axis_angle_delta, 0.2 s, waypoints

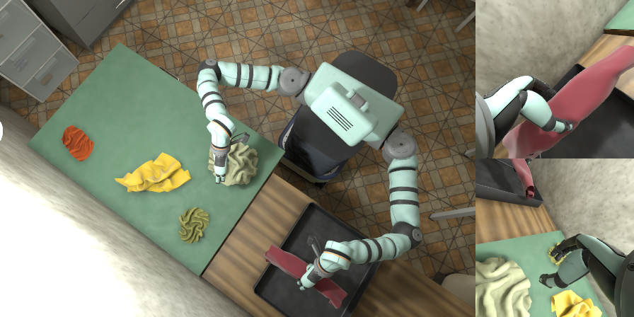R 597 -237 163, 0 0 -100, 91 42 0, 40, tips 13 13 104, 18 66 105, 4 66 105. L 728 186 130, 1 0 -100, -100 0 -1, 40, tips 13 -4 104, 18 -56 106, 4 -57 106. Base. Camera 748 -56 1245, -20 -15 -97, -57 82 -1

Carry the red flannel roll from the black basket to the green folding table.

right position: 0.0 0.0 0.0; rotation: -1.00 -0.03 -0.05 0.1; gripper: 4.0; thumb: 0.0 0.0 0.0; index: 0.0 0.0 0.0
left position: -1.8 -2.2 0.0; rotation: -0.35 0.93 -0.11 0.4; gripper: 2.5; thumb: 0.1 -1.8 -0.1; index: 0.0 1.0 -0.3; middle: 0.0 0.7 -0.2
base: 0.0 0.0 0.0
